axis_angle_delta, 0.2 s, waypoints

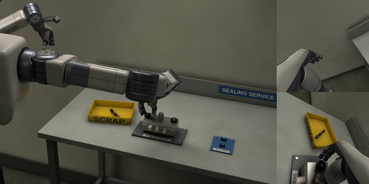R 349 -544 83, 1 0 -100, 65 76 1, 39, tips 15 20 124, 24 73 126, 6 74 125, -10 41 61, -22 40 55. L 625 -9 251, 0 0 -100, -100 0 0, 96, tips 15 12 123, 21 -106 124, 4 -106 125, -13 -107 122, -28 -104 102. Base. Camera -1049 -684 888, 89 12 -45, 14 -99 3

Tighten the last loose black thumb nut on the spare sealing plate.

right position: 0.0 0.0 0.2; rotation: -0.45 0.15 0.88 0.1; gripper: 3.8; thumb: 0.0 0.1 0.0; index: 0.0 0.0 0.0; middle: 0.0 0.0 0.0; ring: 0.0 0.0 0.3; little: 0.1 0.0 0.2
left position: 0.0 0.0 0.0
base: 0.0 0.0 0.0
